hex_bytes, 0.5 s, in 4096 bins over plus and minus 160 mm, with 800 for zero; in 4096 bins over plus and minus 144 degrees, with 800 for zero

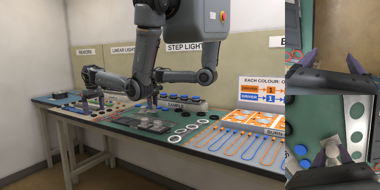R 43 384 1422, 0 100 0, -68 0 -74, 44. L -278 318 1157, 0 100 0, -65 0 -76, 94. Base. Camera 450, -1 21 98, 100 6 0

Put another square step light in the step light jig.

875E1B7EC7FF803869952800800800800800800000800800800
